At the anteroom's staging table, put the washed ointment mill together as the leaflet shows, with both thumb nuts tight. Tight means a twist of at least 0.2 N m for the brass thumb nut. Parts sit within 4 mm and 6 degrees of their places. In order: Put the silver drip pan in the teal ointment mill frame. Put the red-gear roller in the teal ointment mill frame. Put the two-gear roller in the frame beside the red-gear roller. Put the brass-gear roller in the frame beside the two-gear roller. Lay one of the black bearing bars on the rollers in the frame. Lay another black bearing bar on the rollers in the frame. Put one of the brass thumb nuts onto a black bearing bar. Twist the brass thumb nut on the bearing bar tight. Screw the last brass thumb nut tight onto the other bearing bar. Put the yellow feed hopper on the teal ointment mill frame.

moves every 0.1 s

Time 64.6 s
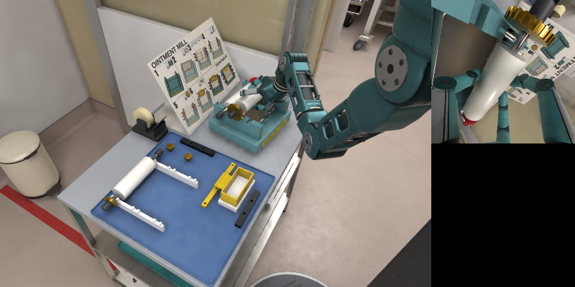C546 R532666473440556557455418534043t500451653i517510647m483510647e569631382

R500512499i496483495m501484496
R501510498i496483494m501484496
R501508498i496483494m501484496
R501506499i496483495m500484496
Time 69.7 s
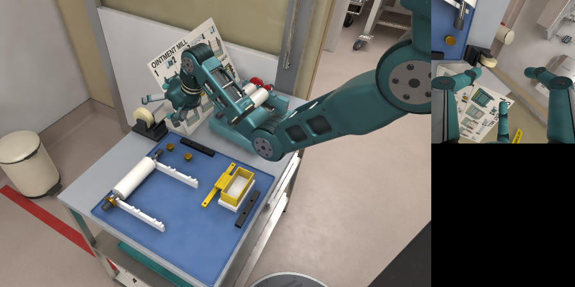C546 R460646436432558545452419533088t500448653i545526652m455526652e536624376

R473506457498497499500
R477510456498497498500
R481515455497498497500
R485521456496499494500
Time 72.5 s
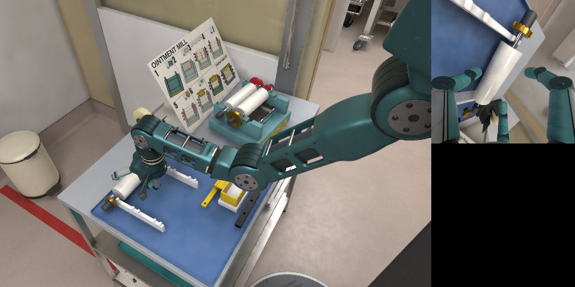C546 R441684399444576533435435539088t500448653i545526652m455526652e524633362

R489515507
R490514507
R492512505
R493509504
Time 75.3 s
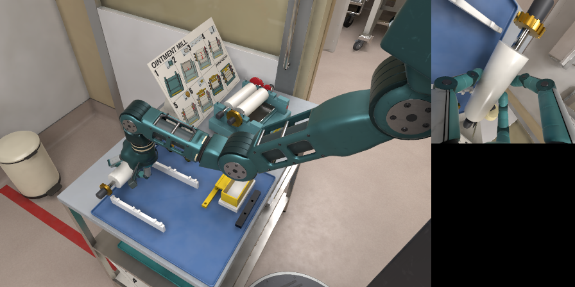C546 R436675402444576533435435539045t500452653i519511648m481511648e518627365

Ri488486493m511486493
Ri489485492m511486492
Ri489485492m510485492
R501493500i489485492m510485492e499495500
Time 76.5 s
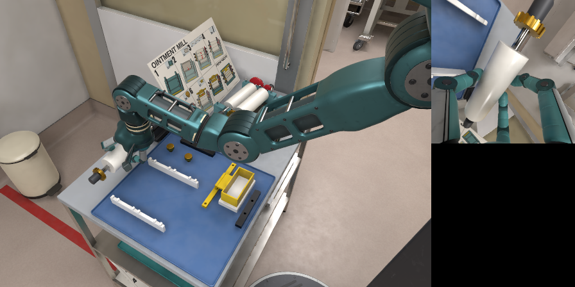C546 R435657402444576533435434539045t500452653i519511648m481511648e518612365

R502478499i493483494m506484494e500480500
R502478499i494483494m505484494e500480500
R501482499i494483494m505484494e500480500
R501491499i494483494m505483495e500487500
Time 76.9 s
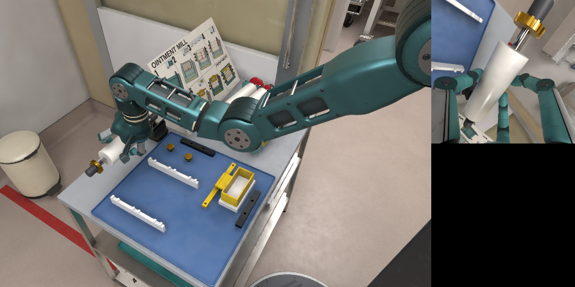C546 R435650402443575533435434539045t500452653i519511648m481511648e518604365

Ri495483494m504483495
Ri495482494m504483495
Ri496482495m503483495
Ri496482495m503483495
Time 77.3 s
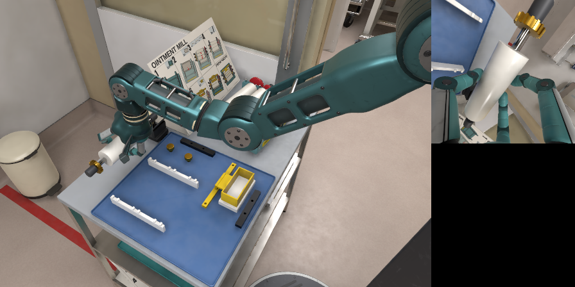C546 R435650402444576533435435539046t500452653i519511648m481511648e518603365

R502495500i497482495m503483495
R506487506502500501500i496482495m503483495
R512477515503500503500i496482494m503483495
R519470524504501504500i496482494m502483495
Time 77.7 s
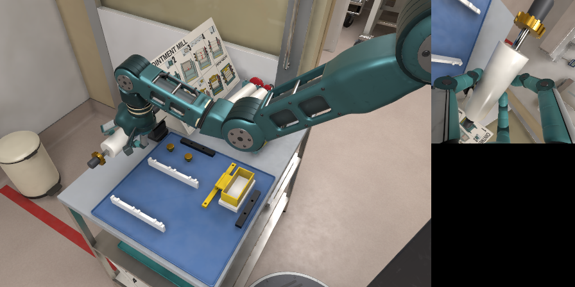C546 R438644406441573535437431537046t500452653i519511648m481511648e520604366

R525466529505501505500i496482494m502483495
R529466533505501507500i497482495m502483495
R532471534505501507500t500539485i497482495m502483495
R535478535505502506500i497482495m502483495
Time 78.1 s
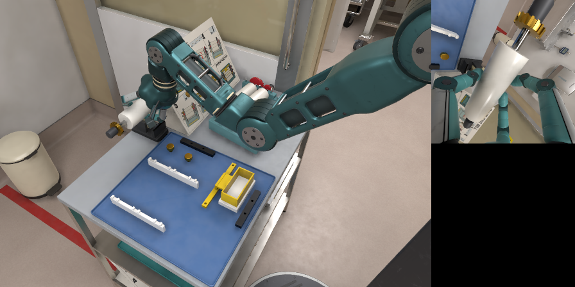C546 R451631422435564541445423533046t500452652i519511648m481511648e528609371

R537483535505502506500i497482495m502483496
R539488535504502506500t500539486i497482495m502483496
R541492534504503506500i497482495m502483496
R543495532503503505500i497482495m502483496
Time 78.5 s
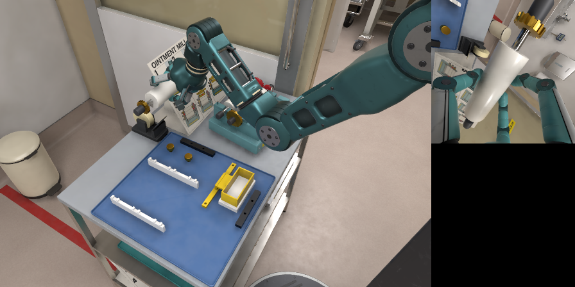C546 R468628437431555547454417530046t500452652i519511648m480511648e539614375

R545496530503503504500i497482495m502483496
R546497529503503502500i497482495m502483496
R546498526502503501500i497482495m502483496
R547497524501503501500i497482495m502483496
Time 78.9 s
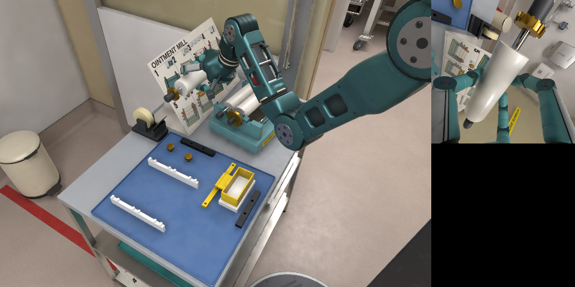C546 R488627450431551551458414529046t500452652i519511648m480511648e550617378

R548498522500503500500i497482495m502483496
R550499520500503499500i497482495m502483496
R551502518500503498500i497482495m502483496
R550506516499502498500i497482495m502483496
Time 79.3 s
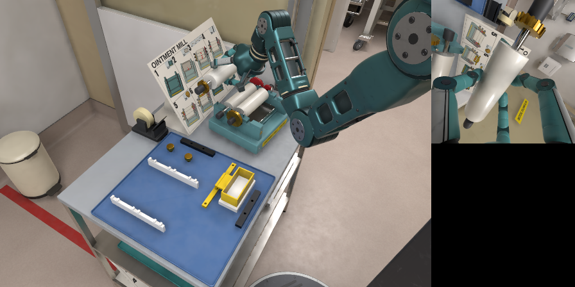C546 R510629460434552554458415531046t500452652i519511648m480511648e560618381

R549511513498502497500i497482495m502483496
R546519510498502496500i497482495m502483496
R543527508498501496500i497482495m502483496
R538533507498501497500i497482495m502483496
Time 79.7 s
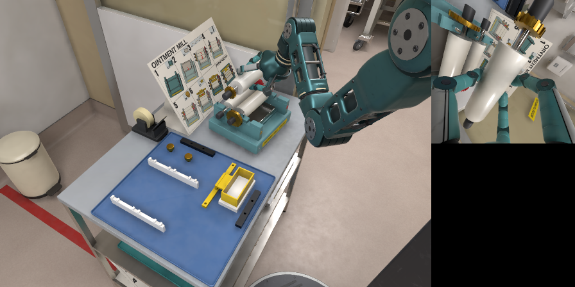C546 R530639465437557553455418535046t500452652i519511648m480511648e568619381

R533538505498501497500i497482495m502483496
R527539502498500497500i497482495m502483496
R521535500498500497500i497482495m502483496
R516526499i497482495m502483496
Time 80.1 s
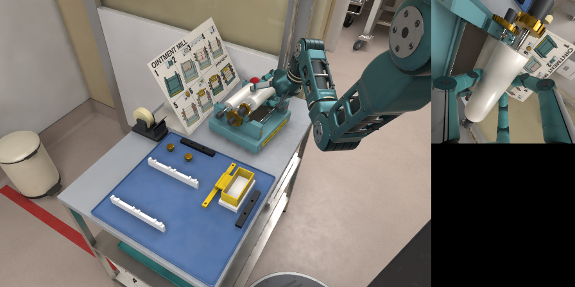C546 R541657466439561551452421538046t500452652i519511648m480511648e572621379

R511517498499501498500i497482495m502483496
R506508498i497482495m502483496
Ri497482495m502483496
R501498499i497482495m502483496
Ri497482495m502483496
Ri497482495m502483496
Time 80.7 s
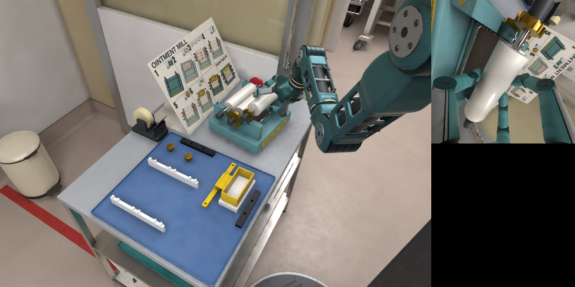C546 R543661466440562551452421538046t500452652i519511648m480511648e573621378

Ri497482495m502483496
Ri497482495m502483496
Ri497482495m502483496
R501497498i497482495m502483496
R501496498i497482495m502483496
Ri497482495m502483496
Ri497482495m502483496
Ri497482495m502483496
Ri497482495m502483496
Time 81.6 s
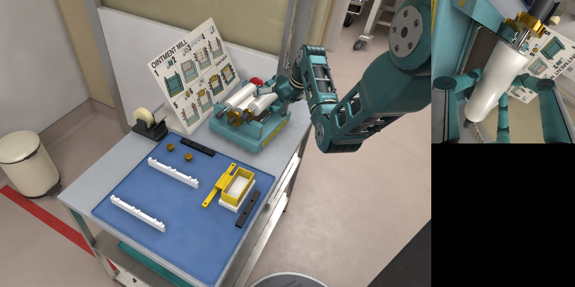C546 R543661466440562551452421538046t500452652i519511648m480511648e573621378

R501500499i497482495m502483496
R500507499i497482495m502483496
R500514499501499500500i497482495m502483496
R500515498i497482495m502483496
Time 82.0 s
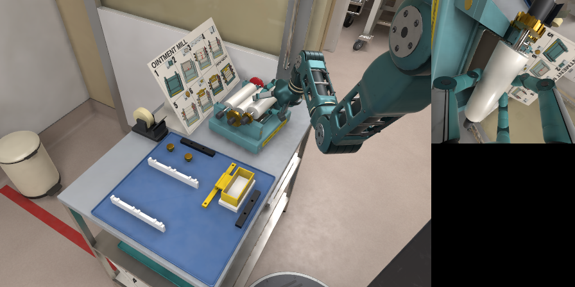C546 R543666466439561551452421537046t500452652i519511648m480511648e573621377

R501513498i497482495m502483496
R501510498i497482495m502483496
R501508499i497482495m502483496
R500506499i497482495m502483496
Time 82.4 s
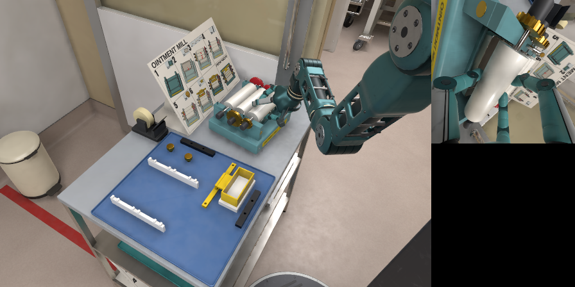C546 R543671466439561551452421537046t500452652i519511648m480511648e573622377

R500505499t500525494i496493498m504493498
R500502499500500500500t500504500i500498500m500498500
Rt500499500i501500500m499500500
Rt500499500i501501500m498501500
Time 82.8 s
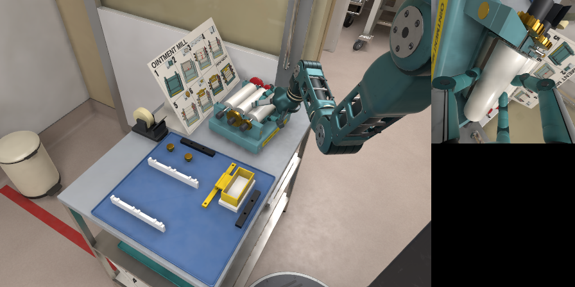C546 R543672466439561551452420537049t500449652i520512648m480512649e573622377

Rt500500499i502501500m498501500
Rt500499500i503501500m497502500
Rt500495500i512507502m489506502
Rt500491500i524514503m480511503
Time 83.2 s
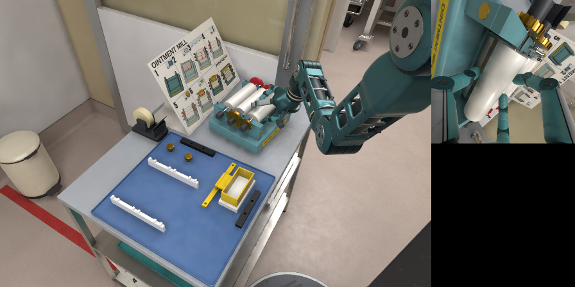C546 R543672466439561551452421537062t500445652i527516650m473515650e573622377

Rt500493500m481511503
Rt500498500i513508502m487508502
Rt500503501m493504501
Rt500505500
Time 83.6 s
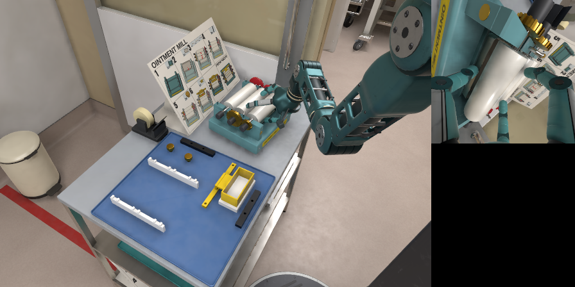C546 R543672466439561551452421537090t500442653i544526652m457525652e573622377

Rt500505500
Rt500505500
Rt500504500
hold
R503496498
R511488491
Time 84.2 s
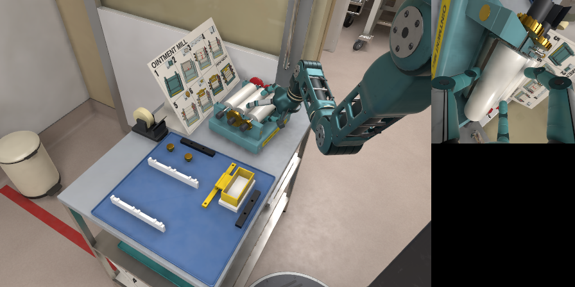C546 R543671465439561551452421537087t500448652i544526652m456525653e573622376

R518480486
R521476483
R520478483
R515483488
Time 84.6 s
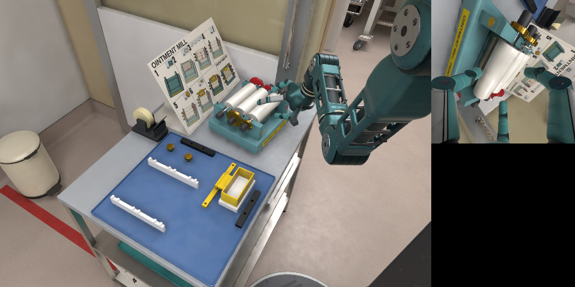C546 R552662458439561551452421537086t500448652i544526652m456525653e576624370

R509489493
R504495497
hold
hold
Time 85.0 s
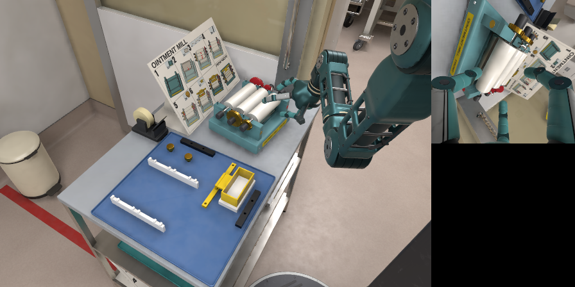C546 R554659456439561551452421537086t500448652i544526652m456525653e577625369

hold
hold
R500501500
R500501501
hold
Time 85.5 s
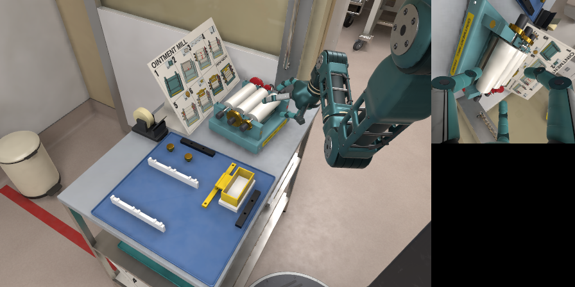C546 R554660456439561551452421537086t500448652i544526652m456525653e577625369

hold
hold
R489495496500496495500t500504500i496498500m504498500
R477491492500492491500t500510500i491495500m509495500
R469490491501490489500t500512500i490494500m510494500
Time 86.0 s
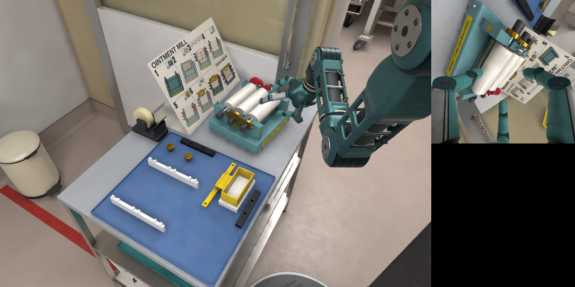C546 R550658455441565547444424534079t500452652i541524652m459524653e575624370

R467491490502488487500t500512500i490494500m510494500
R467492489502487487500t500512500i490494500m511494500
R467495489502488488500t500512500i489494500m511494500
R467497490502488488500t500511500i490494500m510494500
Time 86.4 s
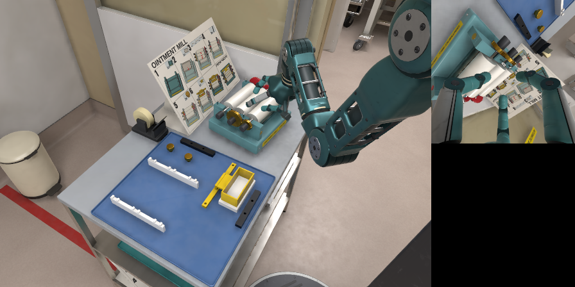C546 R535655450446575539426436520049t500468653i529517653m472516653e568624371

R467499490503487488500t500508498i490494497m510494497
R467500489503487488500t500501500i499499500m502499500
R467500489503488488500t500503499i496498499m504498499
R467502489504488488500t500512496i486492494m514492494
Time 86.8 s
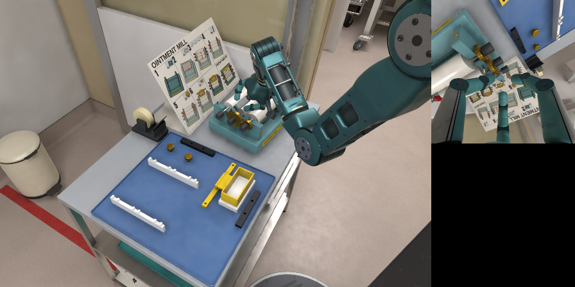C546 R521655445455583533413451502035t500474652i522513652m479512652e560622372

R466506489504487488500t500501501i500500501m500500501
R467514489504487489500i503502502m496502502
R468524489504488490500
R472535491504490491500
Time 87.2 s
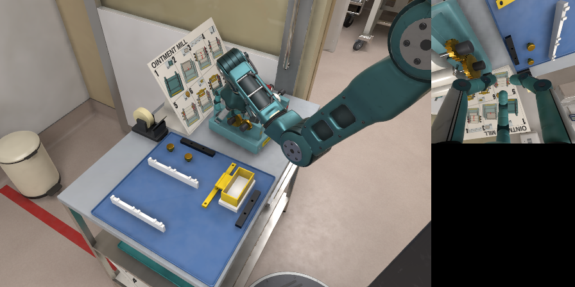C546 R507661440464588530407468482031t500476653i521512652m480512652e552621370

R476542494504492493500t500499500
R483542495503494495500
R488537495502495497500
R493527496501497499500
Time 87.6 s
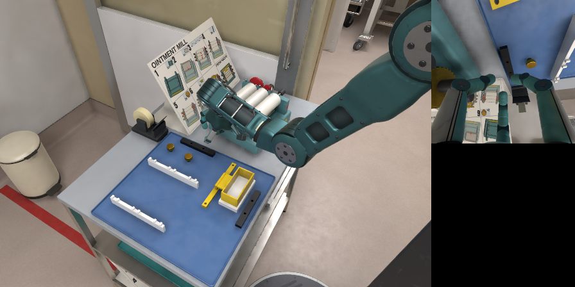C546 R498679437468590531407477471033t500475653i521512653m479512653e548620369

R496518496501498499500
R498509498
R499503499
hold
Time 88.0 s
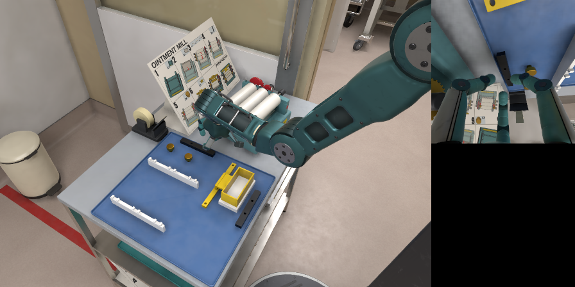C546 R497684436469590531407478469033t500475653i521512653m479512653e547620369

hold
hold
R500510501
R500520501499499500500
R500522501
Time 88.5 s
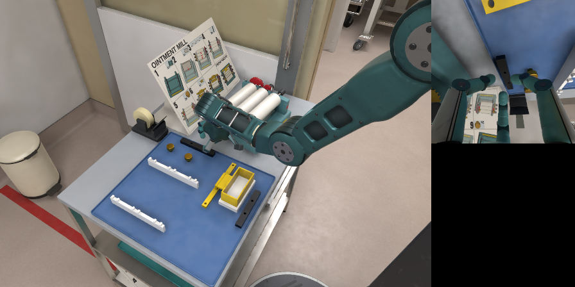C546 R497689436468590530408478469033t500475653i521512653m479512653e546619370

R500520501
R500518501
R500514500
R500508499
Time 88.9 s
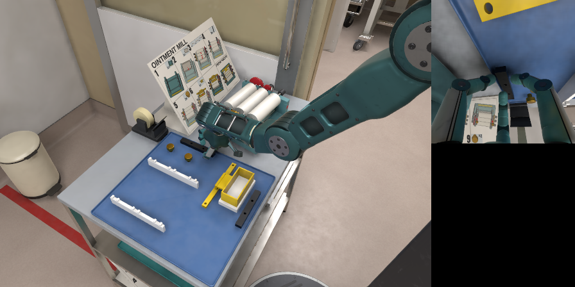C546 R497696437468590530408478469033t500476652i521512653m479512653e544617372

hold
Rt500503501i496497500m505497500
hold
Rt500503501i495497500
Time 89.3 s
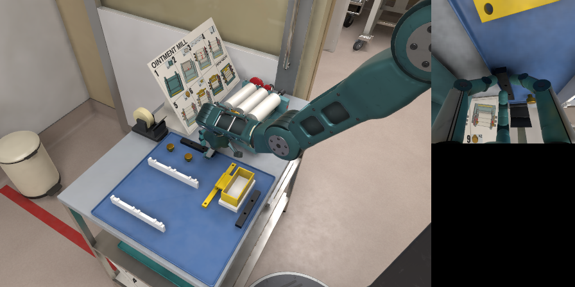C546 R497697437468590530408478468026t500480652i519511653m481511653e544617372

Rt500497501i495497500m505497500
Rt500499500i497498499m503498499
Rt500504499i494496497m506497497
Rt500508497i490494494m509495494
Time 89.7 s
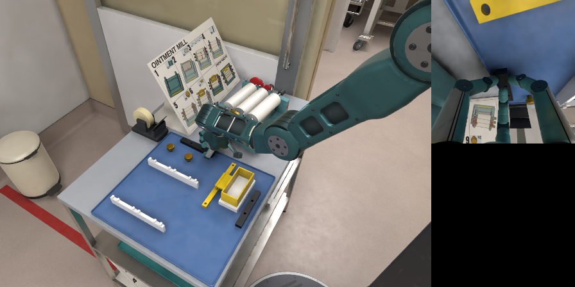C546 R497697436468590530408478468020t500481652i517510653m486508652e544617372

hold
R505500498t500508497i489494495m506496497
R514498493
R521497487
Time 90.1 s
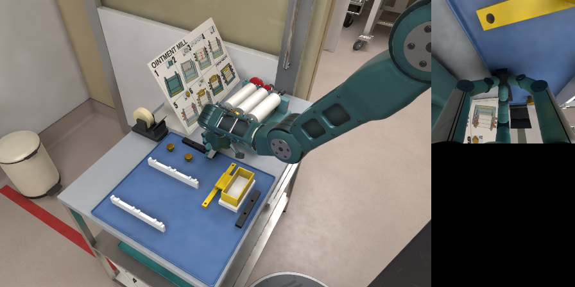C546 R499696435468590530408478468009t500485650i514508651m494503647e547619369

R525499484t500503499i493496497m498501501
R523501483500503500500i493496496m499501501
R517501482500507500500t500504498i492495495m500500501
R507501482500511500500
